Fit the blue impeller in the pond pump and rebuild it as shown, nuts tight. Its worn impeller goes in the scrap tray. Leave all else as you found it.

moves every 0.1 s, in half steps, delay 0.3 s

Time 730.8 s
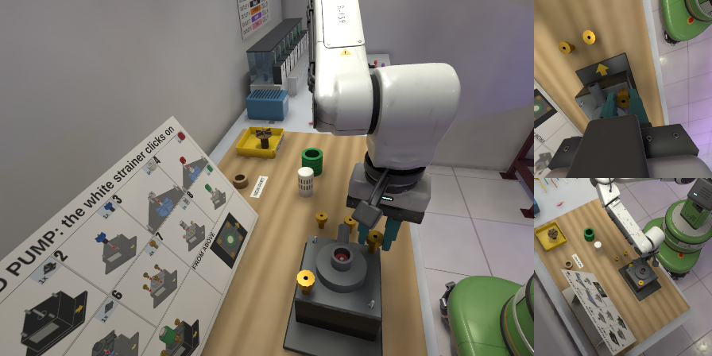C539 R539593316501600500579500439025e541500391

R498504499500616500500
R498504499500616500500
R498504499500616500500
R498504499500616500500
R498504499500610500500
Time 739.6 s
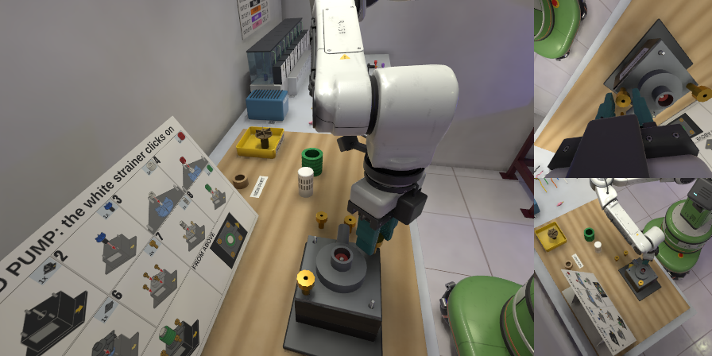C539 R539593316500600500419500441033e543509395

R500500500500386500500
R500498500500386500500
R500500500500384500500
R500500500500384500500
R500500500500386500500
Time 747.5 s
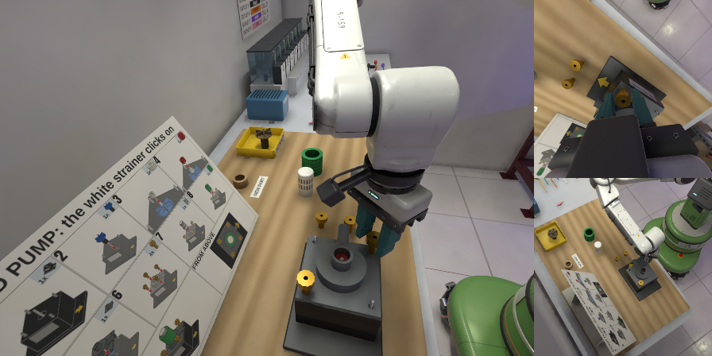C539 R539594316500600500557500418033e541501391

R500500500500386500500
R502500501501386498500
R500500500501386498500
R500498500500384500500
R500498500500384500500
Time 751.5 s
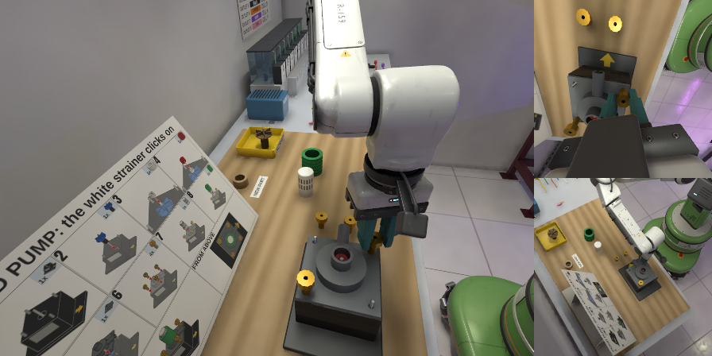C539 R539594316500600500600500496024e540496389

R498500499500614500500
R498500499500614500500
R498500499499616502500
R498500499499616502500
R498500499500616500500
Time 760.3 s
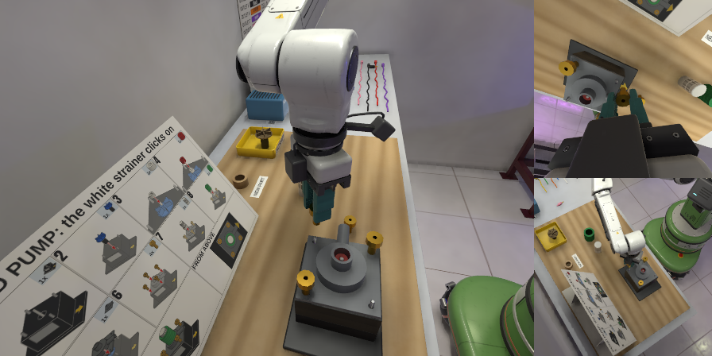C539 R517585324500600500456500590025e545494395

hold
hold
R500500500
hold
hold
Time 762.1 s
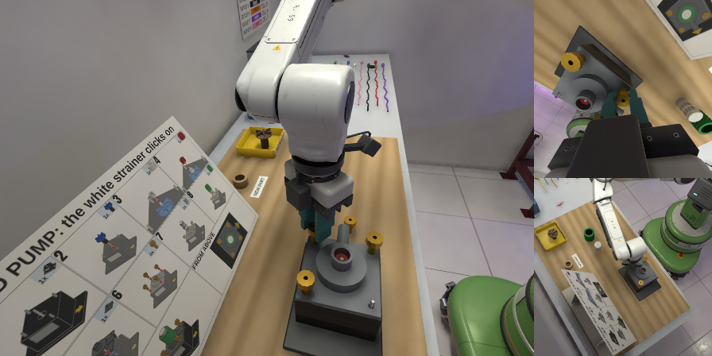C539 R517593323500600500446500584025e542499393

R500504500500616500500
R500504500500616500500
R500504500500616500500
R500504500500616500500
R500504500500616500500
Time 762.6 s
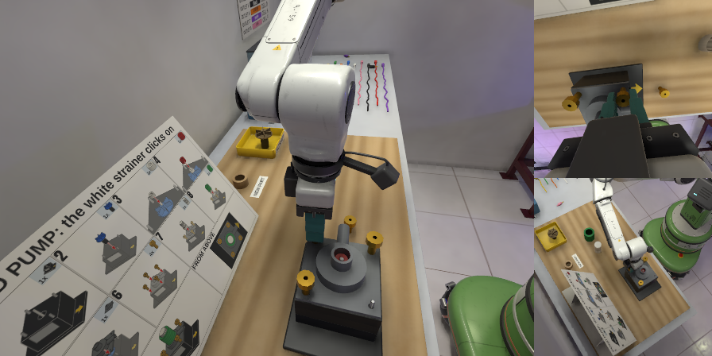C539 R517593323500600500543500590025e542499393

R500504500500616500500
R500504500500616500500
R500504500500616500500
R500504500500616500500
R500504500500616500500
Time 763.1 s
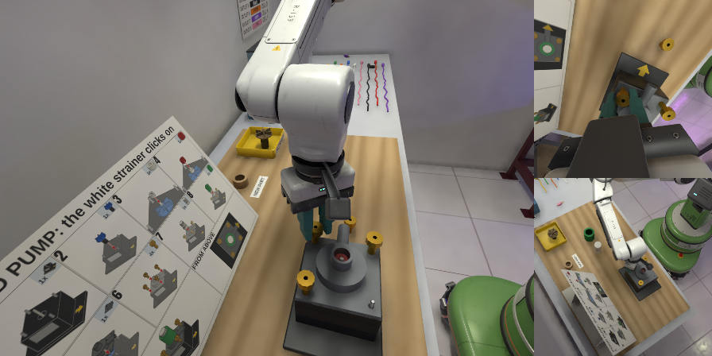C539 R517593323500600500600500509025e542499393

R500504500500616500500
R500504500500616500500
R500504500500616500500
R500504500500616500500
R500504500500618500500
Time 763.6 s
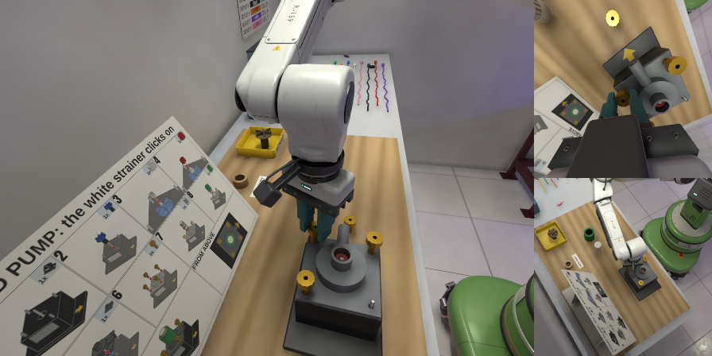C539 R517593323500600500558500419025e542499393

R500504500500616500500
R500504500500616500500
R500504500500616500500
R500504500500616500500
R500504500500608500500
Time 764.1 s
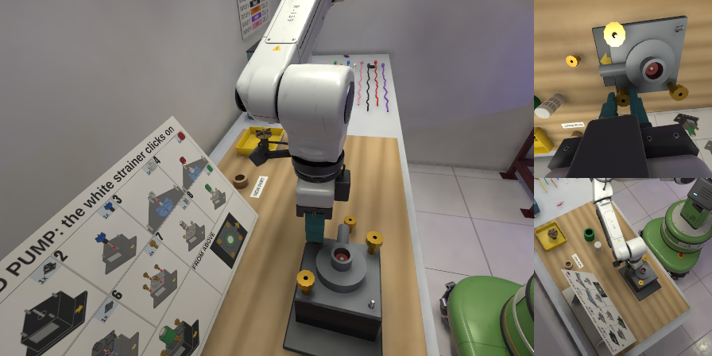C539 R517593323500600500468500405025e542499393

R500504500500570500500
R500504500500528500500
hold
hold
R500504500500500500510
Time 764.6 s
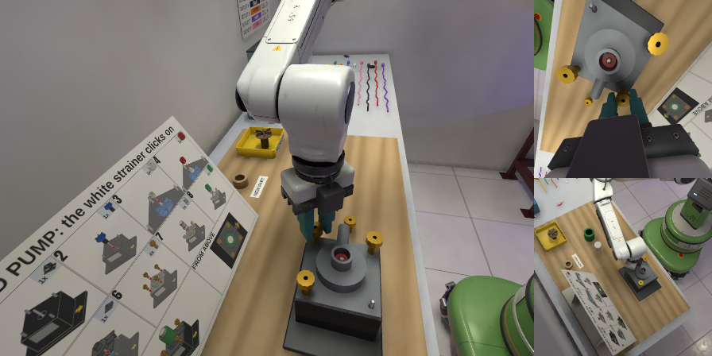C539 R517593323500600500406500467025e542499393

R500504500500500500508
hold
hold
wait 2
R502498501500494500500
R500498500500454500500
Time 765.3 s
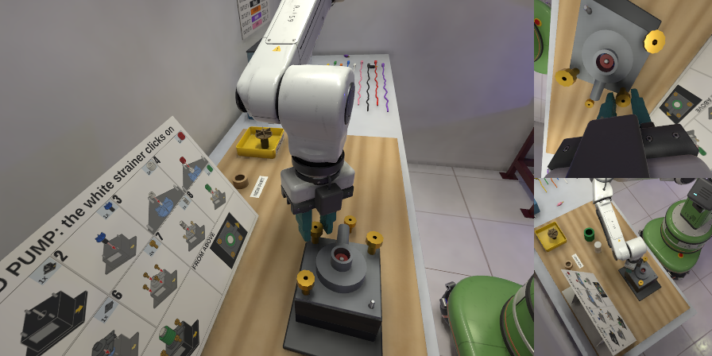C539 R516593323500600500405500469033e542499393

R500498500500412500500
R500498500500390500500
R502500501500386500500
R500500500500386500500
R500500500500384500500
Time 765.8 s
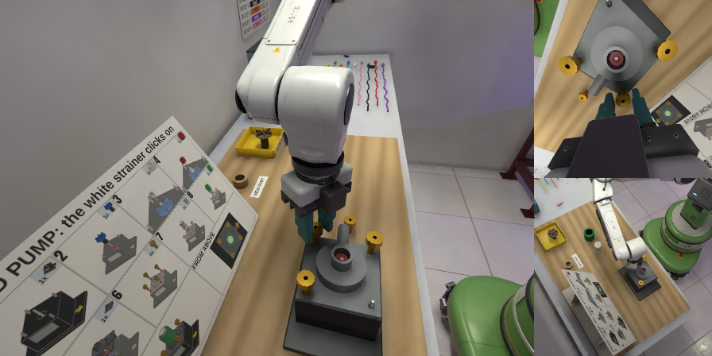C539 R516593323500600500426500433033e542499393

R500498500500384500500
R500498500500386500500
R500498500500386500500
R501500498500386500500
R503500499500384500500
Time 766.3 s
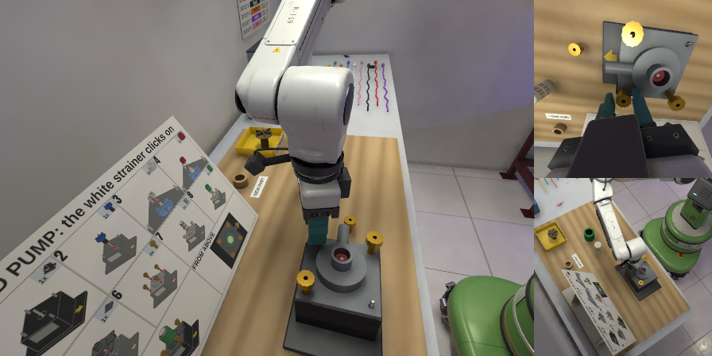C539 R517593323500600500521500402033e542499393

R502500501500384500500
R499498502500386500500
R500498500500386500500
R500500500500386500500
R500500500500384500500
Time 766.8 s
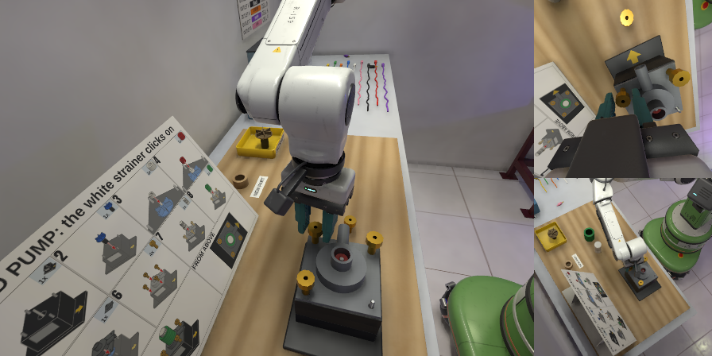C539 R517593323500600500595500469033e542499393

R500500500500384500500
R500498500500386500500
R500498500501386498500
R500498500501386498500
R501500498500384500500
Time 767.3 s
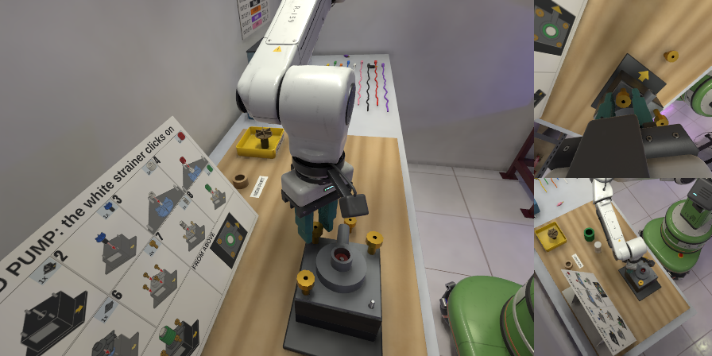C539 R517593323500600500575500566033e542499393

R502500501500384500500
R502500501500386500500
R500498500500394500500
R500498500500432500500
R500500500500474500500
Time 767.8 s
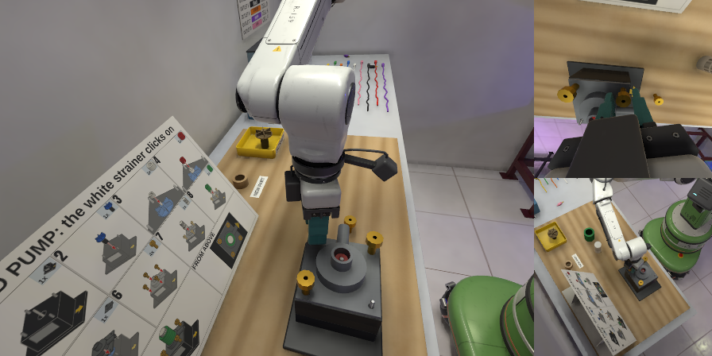C539 R517593323500600500481500598033e542499393

R500500500
R500500500500500500479
hold
hold
hold
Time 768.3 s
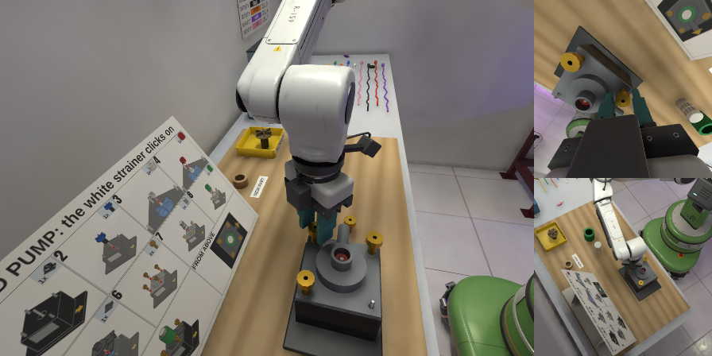C539 R517593323500600500443500582033e542499393

hold
hold
R500498500500508500500
R500498500500546500500
R500500500500588500500
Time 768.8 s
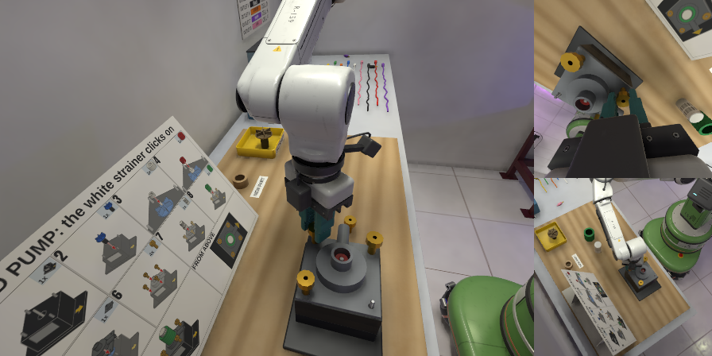C539 R517593323500600500443500582023e542499393

R500500500500610500500
R500500500500614500500
R500500500500614500500
R500500500500616500500
R500500500500616500500
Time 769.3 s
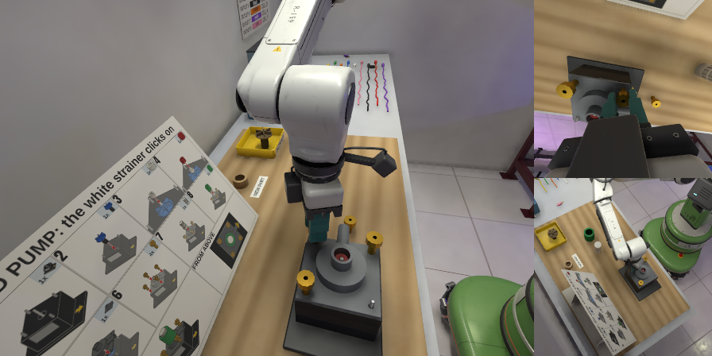C539 R517593323500600500503500600023e542499393

R500500500500614500500
R500500500500614500500
R500500500500616500500
R500500500500616500500
R500500500500614500500
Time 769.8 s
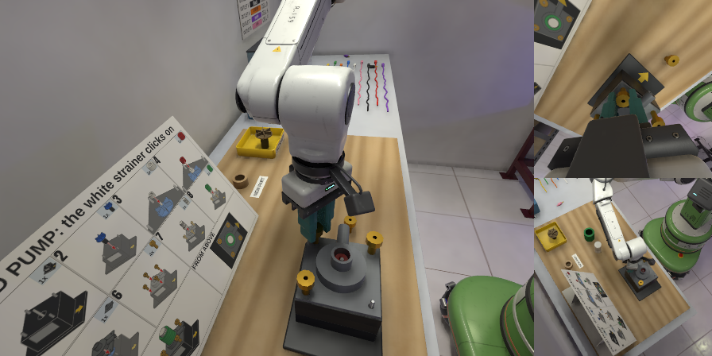C539 R517593323500600500592500539023e542499393

R500500500500614500500
R500500500500616500500
R500500500500616500500
R500500500500614500500
R500500500500614500500
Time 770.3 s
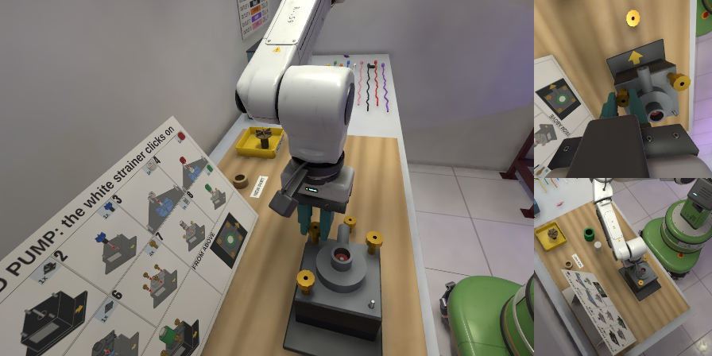C539 R517593323500600500580500440023e542500393

R500500500500616500500
R500500500500616500500
R500500500500614500500
R500500500500614500500
R500500500500616500500
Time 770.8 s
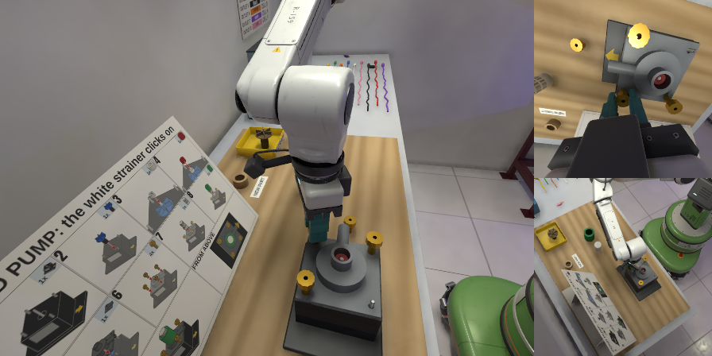C539 R517593323500600500488500401023e542500393

R500500500500616500500
R500500500500606500500
R500498500500568500500
hold
hold
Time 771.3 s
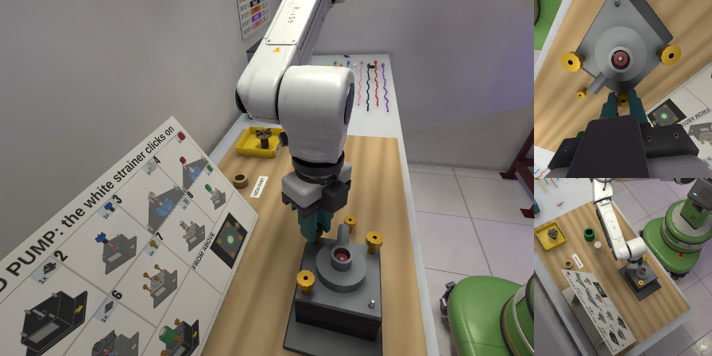C539 R517593323500600500409500458023e542499393

R500498500500500500500
hold
R500498500500500500510
hold
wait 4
R502500501500476500500
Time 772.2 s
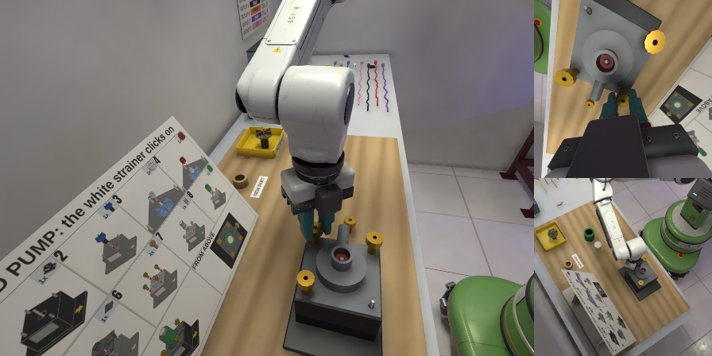C539 R517593323500600500405500469027e542499393

R502500501500432500500
R500500500500398500500
R500500500500386500500
R500500500500386500500
R500500500500386500500
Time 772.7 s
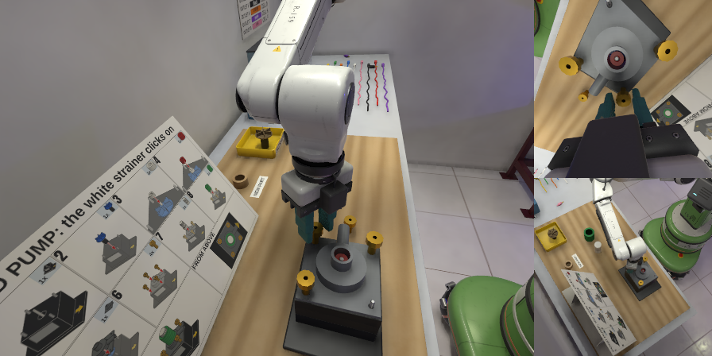C539 R517593323500600500419500441033e542499393

R500500500500384500500
R501498498500384500500
R501498498500386500500
R500500500500386500500
R500500500500386500500
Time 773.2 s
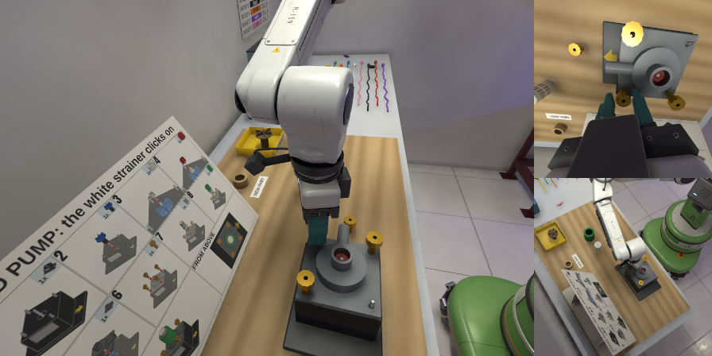C539 R517593323500600500510500401033e542500393

R502500501500384500500
R502498501500384500500
R500498500500386500500
R500500500498386499500
R500500500498386499500
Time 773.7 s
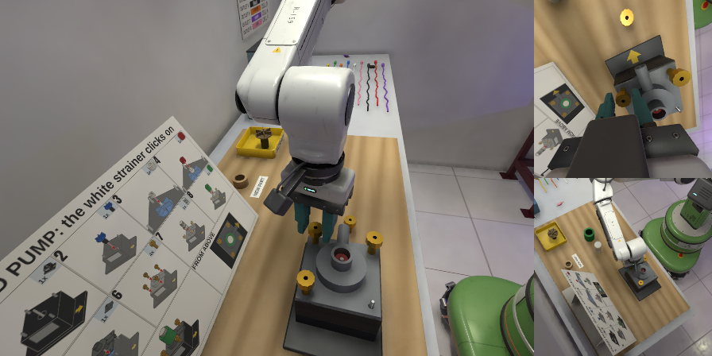C539 R517593323500600501595500469033e542500393

R500500500500386500500
R500498500500384500500
R500498500500384500500
R500500500500386500500
R500500500500386500500
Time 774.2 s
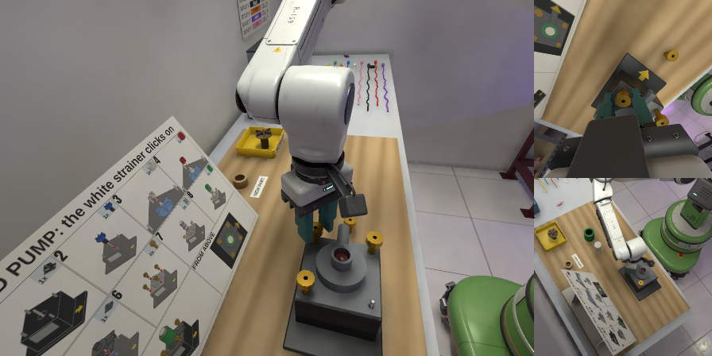C539 R517593323500600500575500566033e542500393

R502500501500384500500
R500498500500384500500
R500500500500386500500
R500500500500410500500
R502500501500454500500
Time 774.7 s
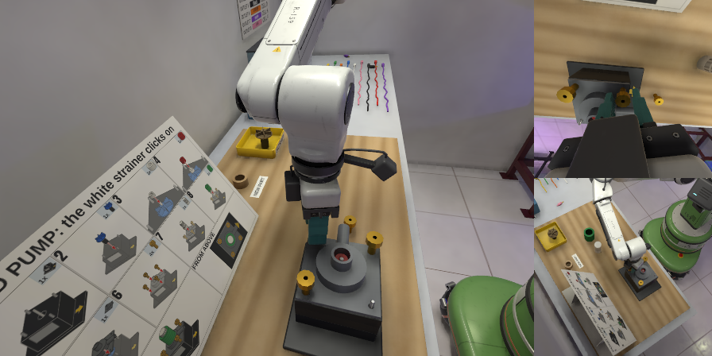C539 R517593323500600500491500600033e542500393

hold
hold
R500498500500502500478
hold
hold
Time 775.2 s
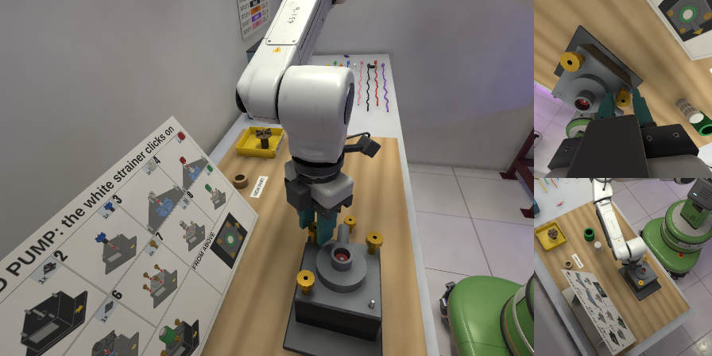C539 R517593323500600500443500582033e542500393

R500500500
hold
hold
R500500500502524501500
R500500500502568501500
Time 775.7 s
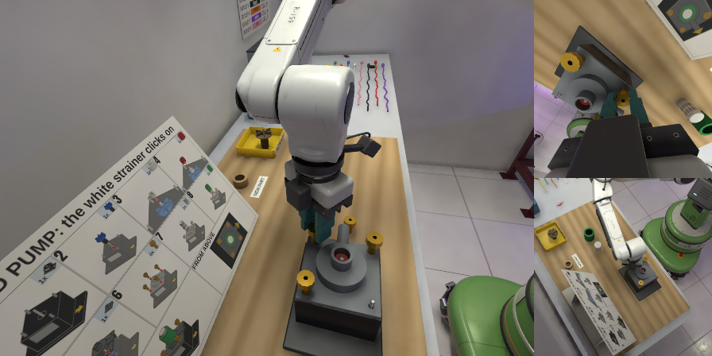C539 R517593323500600500444500583025e542500393

R500500500500602500500
R500500500500614500500
R500500500500614500500
R500500500500614500500
R500500500500614500500
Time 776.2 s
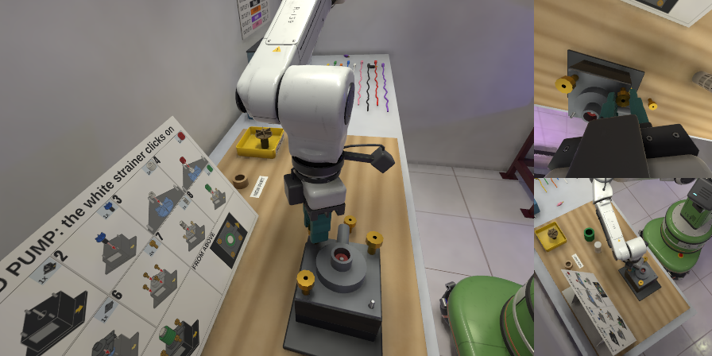C539 R517593323500600500503500600025e542500393

R500500500500616500500
R500500500500616500500
R499500502500616500500
R499500502500614500500
R499500502500614500500
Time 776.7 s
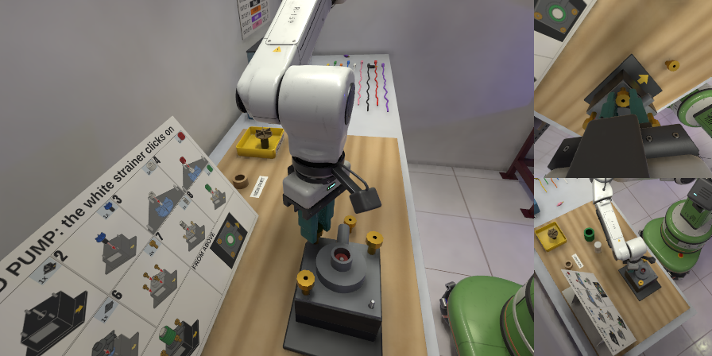C539 R517593323500600500588500548025e542500393

R500500500500616500500
R500500500500616500500
R500500500500614500500
R502500501500614500500
R502500501500616500500
